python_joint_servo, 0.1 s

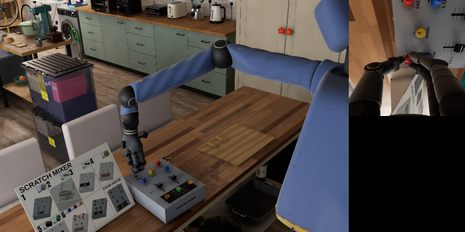R joints 96 0 -111 69 -71 12 -10, 859 154 125, 0 1 -100, -99 17 0, 8, tips 0 -17 176, 15 14 178, -15 15 178. Torso joints 873. Base. Camera -264 1044 1087, 62 -64 -45, -74 -68 -5
arm.servo_j([1.670, 0.001, -1.942, 1.205, -1.243, 0.217, -0.174])
arm.gripper.move(0.008)
arm.move_thumb(0.000, -0.017, 0.176)
arm.move_index(0.015, 0.014, 0.178)
arm.move_middle(-0.015, 0.015, 0.178)
torso.move(0.873)
base.move(0.000, 0.000, 0.000)

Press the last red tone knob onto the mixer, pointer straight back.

arm.servo_j([1.667, -0.022, -1.954, 1.165, -1.260, 0.255, -0.220])
arm.gripper.move(0.000)
arm.move_thumb(0.000, -0.010, 0.174)
arm.move_index(0.015, 0.009, 0.175)
arm.move_middle(-0.015, 0.007, 0.175)
